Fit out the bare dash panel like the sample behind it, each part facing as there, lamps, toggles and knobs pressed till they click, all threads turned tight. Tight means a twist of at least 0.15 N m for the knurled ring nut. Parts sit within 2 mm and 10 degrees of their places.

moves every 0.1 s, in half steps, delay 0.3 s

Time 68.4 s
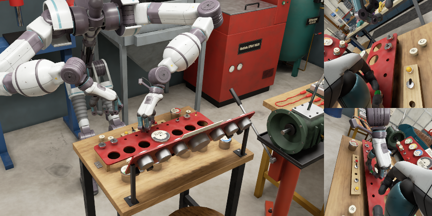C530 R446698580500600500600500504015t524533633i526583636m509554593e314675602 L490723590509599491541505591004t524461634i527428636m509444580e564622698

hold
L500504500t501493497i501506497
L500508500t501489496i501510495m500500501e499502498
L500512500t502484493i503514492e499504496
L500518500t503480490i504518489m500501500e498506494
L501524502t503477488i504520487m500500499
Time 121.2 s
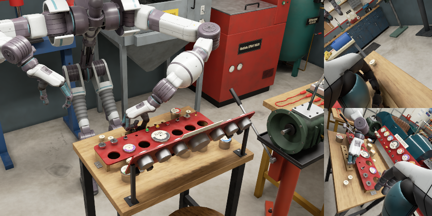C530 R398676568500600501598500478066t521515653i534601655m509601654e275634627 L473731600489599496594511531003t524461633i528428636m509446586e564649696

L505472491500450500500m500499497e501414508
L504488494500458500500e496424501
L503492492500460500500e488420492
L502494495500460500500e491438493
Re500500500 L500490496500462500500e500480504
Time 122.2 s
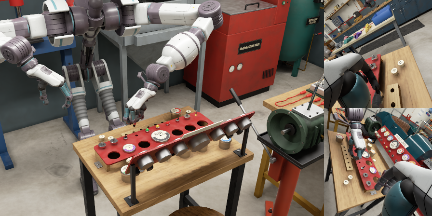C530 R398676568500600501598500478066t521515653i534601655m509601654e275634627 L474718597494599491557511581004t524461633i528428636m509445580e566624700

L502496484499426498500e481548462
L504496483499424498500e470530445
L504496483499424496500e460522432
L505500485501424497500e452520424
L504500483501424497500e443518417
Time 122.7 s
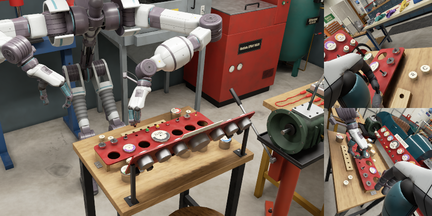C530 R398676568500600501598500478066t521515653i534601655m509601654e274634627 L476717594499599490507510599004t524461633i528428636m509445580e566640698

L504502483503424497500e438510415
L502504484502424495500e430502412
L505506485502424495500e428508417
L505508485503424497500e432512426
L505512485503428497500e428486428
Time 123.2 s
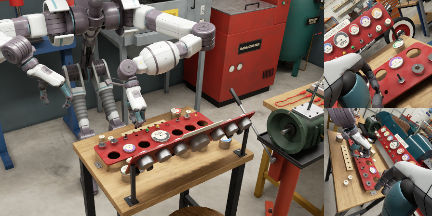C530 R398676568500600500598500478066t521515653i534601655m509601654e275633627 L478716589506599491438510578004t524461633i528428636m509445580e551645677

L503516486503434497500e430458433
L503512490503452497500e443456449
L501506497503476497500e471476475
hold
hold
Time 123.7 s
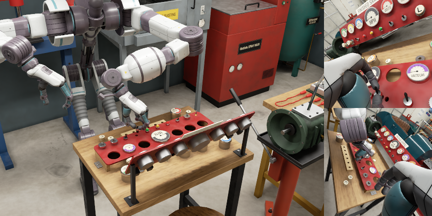C530 R398676568500600501598500478066t521515653i534601655m509601654e275633627 L480718586510599496406511532004t524461633i528428636m509445580e538643663

hold
hold
hold
hold
L499500498501498502500
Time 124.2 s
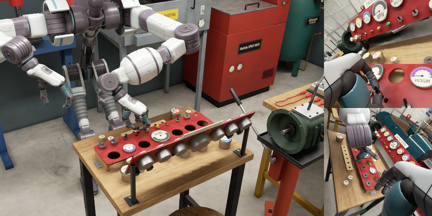C530 R398676568500600501598500478066t521515653i534601655m509601654e275633627 L480719586511599498403512522004t524461633i528428636m509445580e534640660

L497504497501494502500e493496494
L494506496501490504500e487490490
L492508497501486504500e481488486
L492504497501486504500e485488489
L496506500
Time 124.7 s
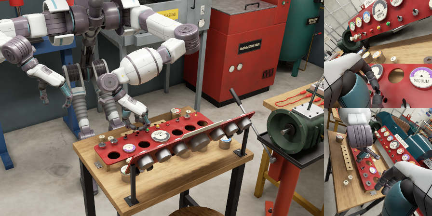C530 R398676568500600500598500478066t521515653i534601655m509601654e274633627 L480719585511599499403511520004t524461633i528428636m509445580e533640659

L499504498
L502504499t502491496m500499499
L500504500
L500504500
L500504500
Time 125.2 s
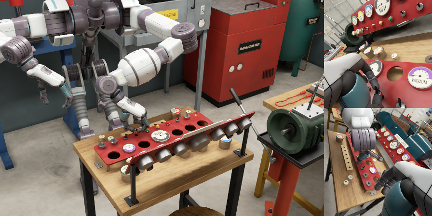C530 R398676568500600501598500478066t521515653i534601655m509601654e274633627 L478721585508600501401508513004t524461633i528428636m509445580e530638657

L500506500
L500508500
L500500500
hold
hold
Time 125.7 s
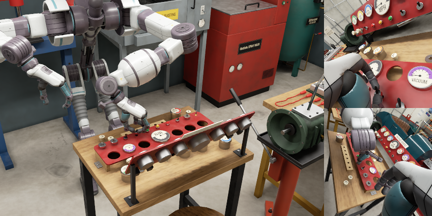C530 R398676568500600500598500478066t521515653i534601655m509601654e275633627 L478721585508600501401508513004t525461633i528428636m509444579e530638657

hold
hold
hold
L499496498e500488500
L500492500e494476496
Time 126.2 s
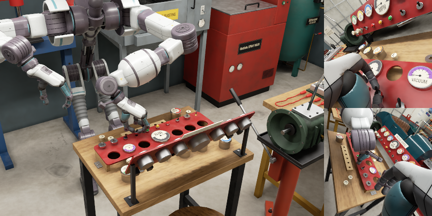C530 R398676568500600501598500478066t521515653i534601655m509601654e274633627 L478721585508600501401508513004t525461634i528428636m509444579e531639657

L503486501e501466502
L509486505501500502500e504470505
Le507480506
hold
hold
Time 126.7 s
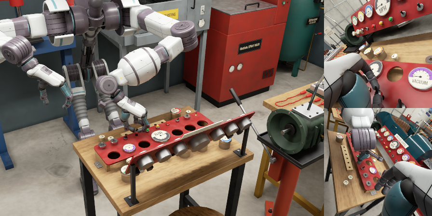C530 R398676568500600501598500478066t521515653i534601655m509601654e274633627 L478720585508600501401508513004t525461634i528428636m509444579e530633657

hold
hold
hold
hold
L500504500500502500500
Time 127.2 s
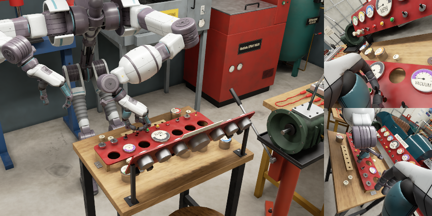C530 R398676568500600501598500478066t521515653i534601655m509601654e274634627 L479719585508600501401507513004t525461634i528428636m509444579e531632657

L497506499499504503500
L496508500
L496508500497502503500
L498508501498502501500
L500506500
hold
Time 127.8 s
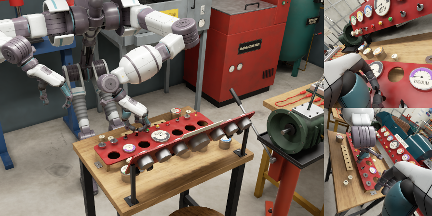C530 R398676568500600501598500478066t521515653i534601655m509601654e274634627 L479720585506600500401506515004t525461634i528428636m509444579e531633658

L500504500
L500504500
L500504500
L500504500
L500508500
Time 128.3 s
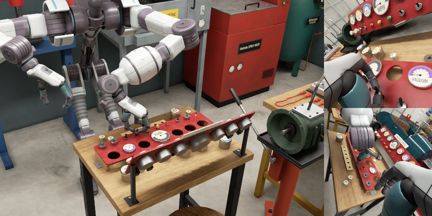C530 R398676568500600501598500478066t521515653i534601655m509601654e274634627 L478722585506600500401506515004t525461634i528428636m509444579e531634658

L500508500
L500508500
L500508500
L500508500
L500504500
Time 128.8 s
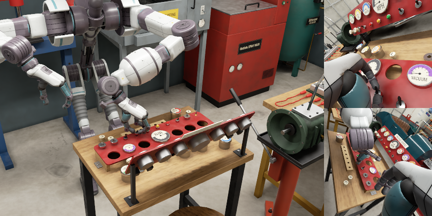C530 R398676568500600501598500478066t521515653i534601655m509601654e274634627 L478723585506600500401506515004t525461634i528428636m509444579e531635658

hold
hold
L500502500t502484493i502515492m500501501
L500506500t504475487i504523485m500501502
L500510500t504471484i505526482m500500501
L501516502i506527482m500500499
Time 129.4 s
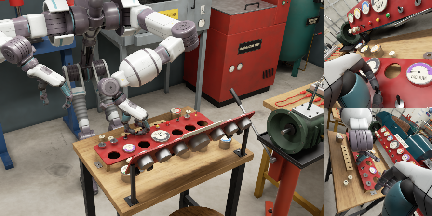C530 R398676568500600501598500478066t521515653i534601655m509601654e274634627 L478724585506600500401506515004t525461634i528428636m509444579e531636657

L500524500e500506500
L500530500m500500499
L501534502
L501538502
hold
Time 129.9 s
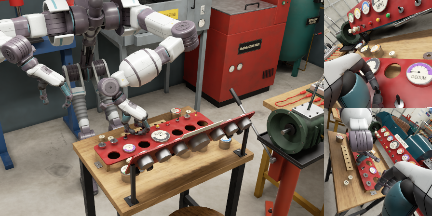C530 R398675569500600500598500478066t521515653i534601655m509601654e274633627 L478725585506600499401506515004t525460633i527428636m509444579e531636657

hold
L501528502
L503520501
L501510502
L501504502
L501502502
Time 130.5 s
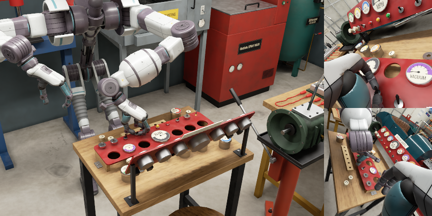C530 R397675569500600500598500478066t521515653i534601655m509601654e275633627 L478725585506600498401506515004t525460633i527428635m509444579e531636657

hold
hold
L500500500
hold
hold
hold
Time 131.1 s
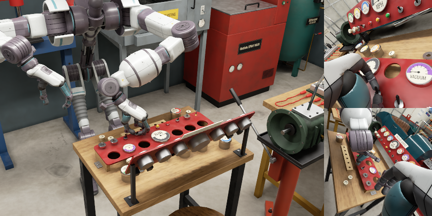C530 R398676568500600501598500478066t521515653i534601655m509601654e274633627 L478724585506600500401506515003t525460634i527428636m509444579e531636657

Lt502481491i504517490
L501504502t500497499i500503499
Lt500501500i500499500
hold
Lt500502500i500498500
Li500498500
Lt500505500i500495500
Lt500508500i499491499m500501506
Lt500509499i499490499m500502509
Lt500507499i499491499m500502509
Lt500502500m500500507
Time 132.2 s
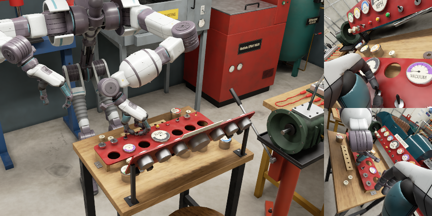C530 R398676568500600501598500478066t521515653i534601655m509601654e275633627 L478725585506600500401506515012t525466634i527422636m509445580e531636658

Lt500499500m500499505
hold
hold
L500494500m500500501
L500476500
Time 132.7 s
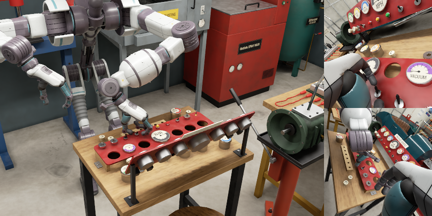C530 R398676568500600501598500478066t521515653i534601655m509601654e274633627 L478725585506600500401506515020t524470633i526413635m509446592e531636658

L502458488
L505452464500496500500
L508462434500490500500e467484477
L510480412499488498500e449492464
L512494400499486496500e438506458
L511506399499486496500e434518460
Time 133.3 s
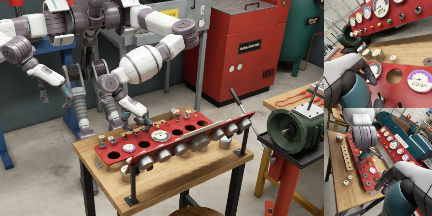C530 R398675569500600500598500478066t521515653i534601655m509601654e275633627 L479717580506600500401506514020t524470633i526413635m509446593e529632656

L512518400499486496500e425524457
L511528403497488497500
L509540410497490497500
L508550428497492497500e433572473
L505556448497494497500e448584484
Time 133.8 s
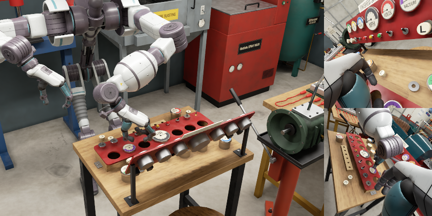C530 R398676568500600500598500478066t521515653i534601655m509601654e275633627 L482717556508600502400508501020t524470633i526413635m509446593e510637645

L504552473e473576496
L502538488e487554501
L502520499497500499500
hold
Lt499500500
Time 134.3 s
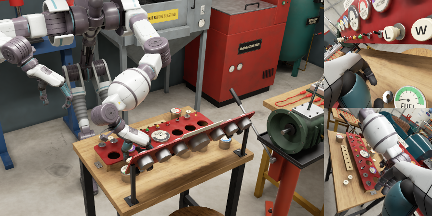C530 R398676568500600501598500478066t521515653i534601655m509601654e274634627 L483728542509600502400509495020t525470633i526413635m509446593e499652641

hold
hold
L500510494
L500520489e484524498
L500526489e485532500
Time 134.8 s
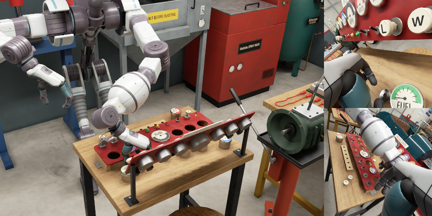C530 R398676568500600501598500478066t521515653i534601655m509601654e274633627 L484731541509600501401509495020t525470633i526413635m509446593e498655641

L501526493497498499500e487530501
L500520496
L499514498
L500508500
hold
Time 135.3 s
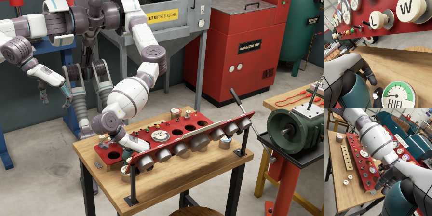C530 R398676568500600501598500478066t521515653i534601655m509601654e274633627 L484736539509600500401509494020t524470633i526413635m509446593e495661641

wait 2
Lt500497500i500503500
Lt500495500i500505500
Li500505500
Li500505500
Li500505500
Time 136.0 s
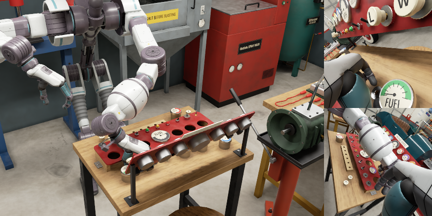C530 R398676568500600501598500478066t521515653i534601655m509601654e274633627 L484737539509600500401509494016t524468633i526416635m509446593e495662641

Lt500499500i501505500
Lt500501499i500501499
Lt501497498i501504498m500500497
Lt501493497i501506496m500501496
Lm500500496
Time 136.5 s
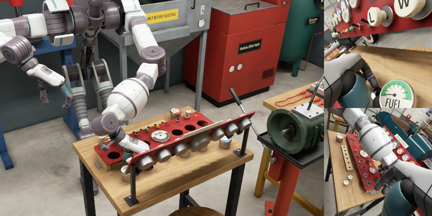C530 R398676568500600501598500478066t521515653i534601655m509601654e274633627 L484737539509600500401509494012t524466634i526421636m509446593e495661641

Lt500492497i501509496m500500496
L500498500m500500496
L500486500m500500496
L500466500t501492497m500500496
L509446512500502500500
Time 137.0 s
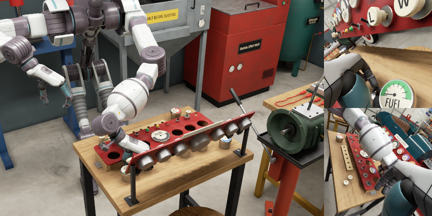C530 R398676568500600501598500478066t521515653i534601655m509601654e274633627 L484737539509600500401509494012t524466633i526420635m509446587e495661641

L522434534500506500500m500500496
L543436558500508500500e605460536
L556450576503510501500e620464551
L565464586503510501500m500499498e619472560
L564476589503510501500e613474567
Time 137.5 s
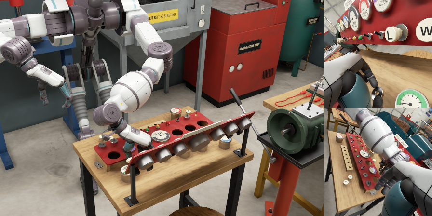C530 R398676568500600501598500478066t521515653i534601655m509601654e274633627 L488725545510600499401510497012t524466633i526420635m509446580e508655645

L564480591503512501500e605452568
L565484592503512501500e601450576
L567484592503510501500e595462581
L566490594503510503500e587478584
L568492594503512503500e582482588
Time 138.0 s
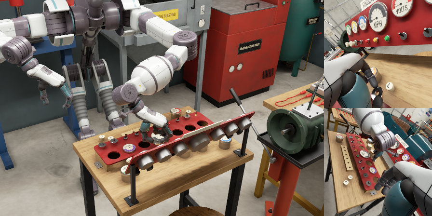C530 R398676568500600501598500478066t521515653i534601655m509601654e274633627 L504717567510599498401510508012t524466634i526420635m509445579e537645662

L567492592503512501500e578484594
L565494592503512501500e574486600
L565496592503512501500e569488604
L565498592503512501500e565488608
L564498591500512500500e557490611
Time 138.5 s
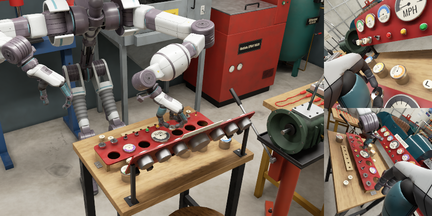C530 R398676568500600501598500478066t521515653i534601655m509601654e274633627 L521715591509600498402509518012t524466634i526420635m509445579e558640685

L566498590500510500500e552488615
L565502592502510499500e544496616
L562506589503510501500e538500616
L557502578501510502500
L546510568501508502500
